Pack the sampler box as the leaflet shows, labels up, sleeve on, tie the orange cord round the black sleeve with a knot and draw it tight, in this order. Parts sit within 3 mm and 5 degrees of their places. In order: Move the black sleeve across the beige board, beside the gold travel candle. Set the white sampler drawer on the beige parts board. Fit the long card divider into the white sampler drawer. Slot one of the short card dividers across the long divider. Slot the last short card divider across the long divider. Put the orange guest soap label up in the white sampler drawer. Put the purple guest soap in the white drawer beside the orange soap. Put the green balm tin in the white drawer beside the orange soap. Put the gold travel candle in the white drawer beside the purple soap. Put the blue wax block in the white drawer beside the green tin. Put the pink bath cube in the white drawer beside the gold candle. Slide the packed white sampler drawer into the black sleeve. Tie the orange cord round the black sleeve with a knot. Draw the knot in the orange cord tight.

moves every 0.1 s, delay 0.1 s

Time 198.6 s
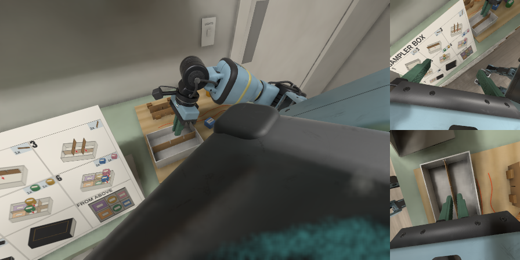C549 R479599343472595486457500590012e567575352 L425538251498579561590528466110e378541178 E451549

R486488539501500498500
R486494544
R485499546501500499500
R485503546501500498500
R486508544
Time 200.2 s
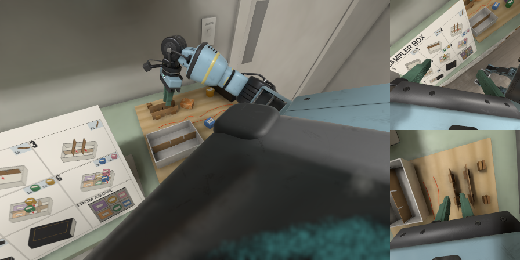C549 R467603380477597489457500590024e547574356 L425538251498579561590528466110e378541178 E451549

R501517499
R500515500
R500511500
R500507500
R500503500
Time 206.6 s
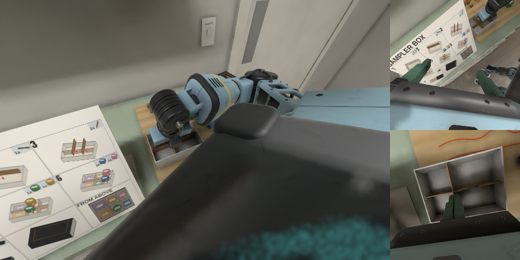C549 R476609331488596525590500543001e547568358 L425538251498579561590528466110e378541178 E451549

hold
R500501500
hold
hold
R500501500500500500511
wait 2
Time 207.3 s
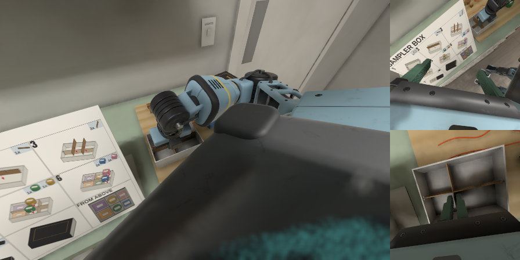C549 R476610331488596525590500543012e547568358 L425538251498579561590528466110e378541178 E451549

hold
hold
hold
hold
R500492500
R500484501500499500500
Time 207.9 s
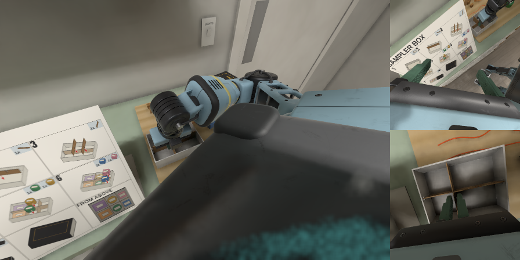C549 R476610331488596525590500543012e547568358 L425538251498579561590528466110e378541178 E451549

R498476507500495500500
R496473515500489500500
R493477528500479499500
R490485540500470498512
R489491546500465498500
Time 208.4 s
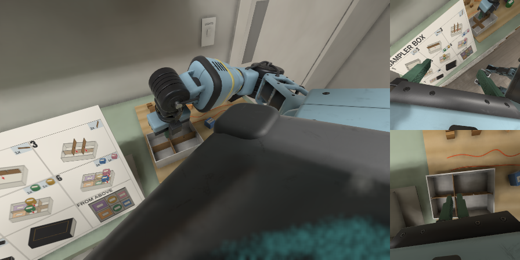C549 R474598341484596521577499563012e553560360 L425538251498579561590528466110e378541178 E451549

R489494547500464499500
R488497547500463499500
R488499548500463499500
R489502546500464499500
R490505545500465498500
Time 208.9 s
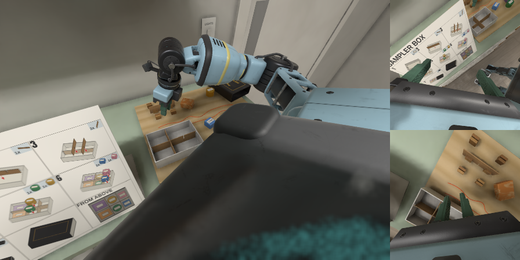C549 R468596366477597506521499598024e555558360 L425538251498579561590528466110e378541178 E451549

R490508545500465498500
R490509543500465499500
R493508535500472499500
R495506524501481499500
R497503512501489500500
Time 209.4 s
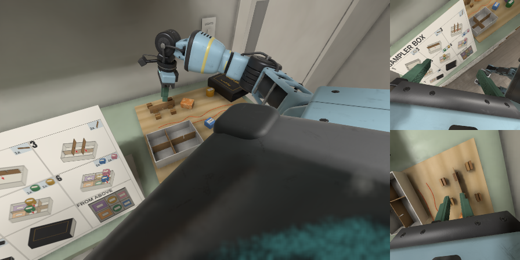C549 R463600388480598492464500593024e542558360 L425538251498579561590528466110e379541178 E451549

hold
hold
R500504500
R500510501501500499500
R500515501
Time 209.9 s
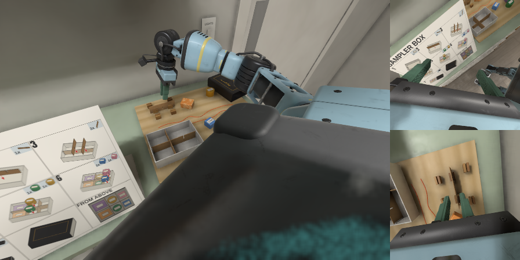C549 R463601390481598491458500591024e541559360 L425538251498579561590528466110e378541178 E451549

R500517500
R501517500
R501515500500499500500
R500511500
R499507500
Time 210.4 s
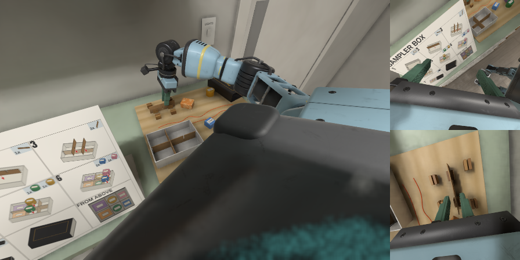C549 R463610390481598491457500590024e542562360 L425538251498579561590528466110e378541178 E451549

R500504500
hold
hold
R500499500500500500476
hold
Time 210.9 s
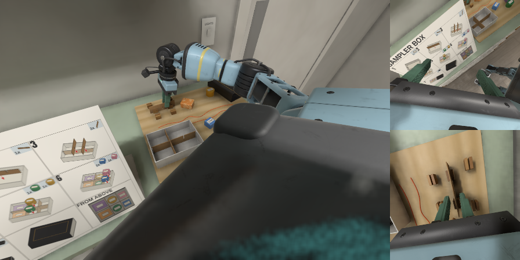C549 R463611390481598492457500590024e542562360 L425538251498579561590528466110e378541178 E451549

hold
hold
hold
hold
R500495500
R500487499e500491502
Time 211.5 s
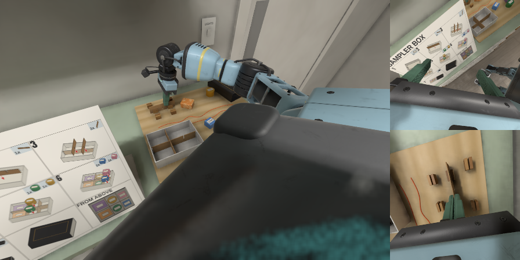C549 R463611390481598492457500590001e542562360 L425538251498579561590528466110e378541178 E451549

R500474498500502500500
R502466495500504500500
R507468485500512500500
R512475474499522499500
R516484465499530499500
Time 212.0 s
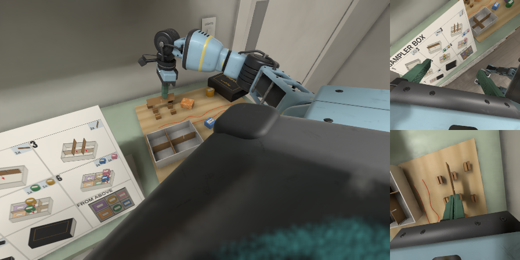C549 R465597385481598494470499595001e548556361 L425538251498579561590528466110e379541178 E451549

R519491459499535500500
R521496457499537500500
R521498457499537500500
R521499456499537500500
R521501456499537499500
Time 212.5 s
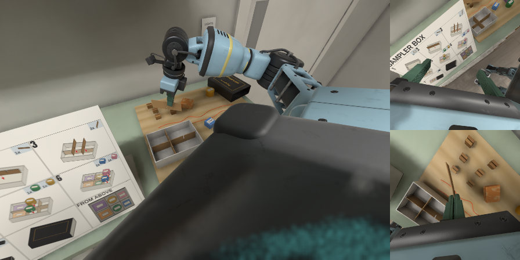C549 R475593363481598507534500594001e562555359 L425538251498579561590528466110e378541178 E451549

R521503456499537499500
R521505457499537499500
R519508461499533499500e496501501
R516510467500528500500
R510510479500518500500
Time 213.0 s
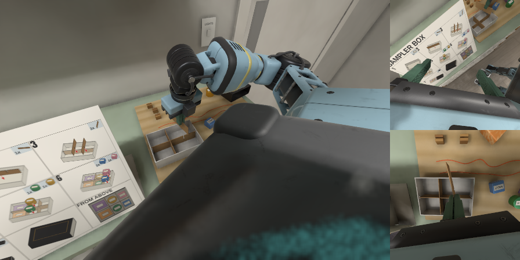C549 R486595341489598517584500554001e562555359 L425538251498579561590528466110e378541178 E451549

R505509490499508499500
R501506497499503499500
R500502499
hold
hold
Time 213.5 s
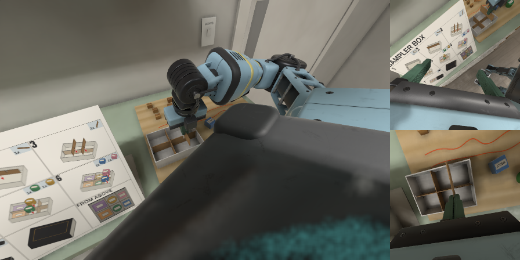C549 R488598337492598518590500543001e562557359 L425538251498579561590528466110e378541178 E451549

R500501500
R500502501501499501500
R501503501
R501503501501500501500
R501502501501500501500
hold
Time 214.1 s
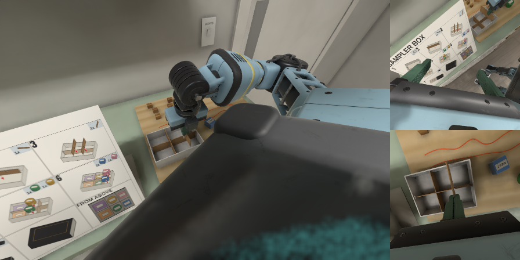C549 R488599337491598519590500543001e563557358 L425538251498579561590528466110e378541178 E451549

hold
hold
R500501499
R499502499
R499504500
R500505500
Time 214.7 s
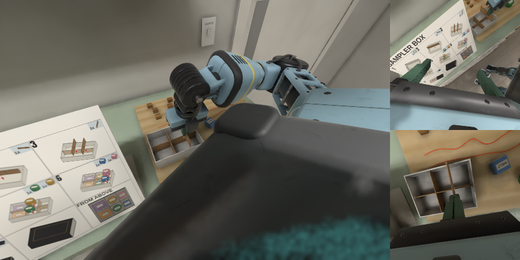C549 R488600337490598520590500544001e563557358 L425538251498579561590528466110e378541178 E451549

R500506500
R500506500
R500505500
R500505500
R500506500
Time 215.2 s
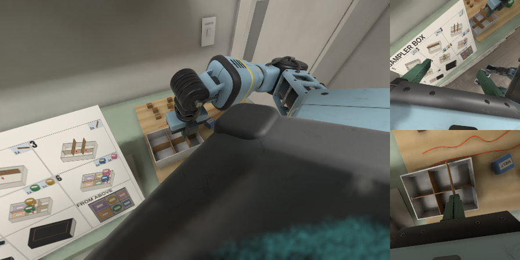C549 R488603337490598519590500544001e563559358 L425538251498579561590528466110e378541178 E451549

R500506500
R500506500
R500505500
R500505500
R500506500
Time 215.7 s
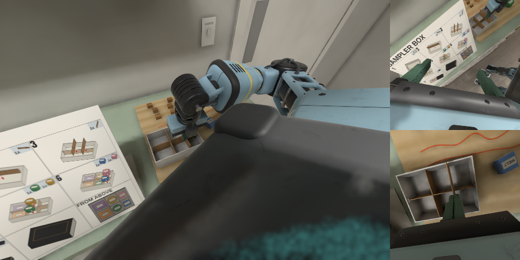C549 R488606337490598520590500543001e564560358 L425538251498579561590528466110e378541178 E451549

R500508500
R500506500
R500505500
R500505500
R500505500
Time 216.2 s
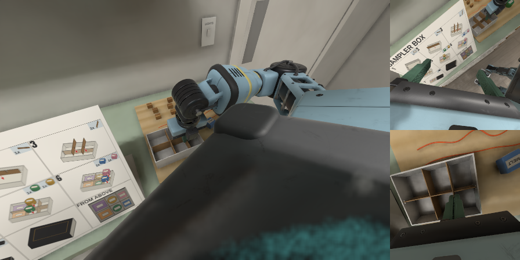C549 R488609337490598520590500544001e564561357 L425538251498579561590528466110e378541178 E451549

R500504500
hold
hold
R500500500
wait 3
R500500500500500500511
hold
hold
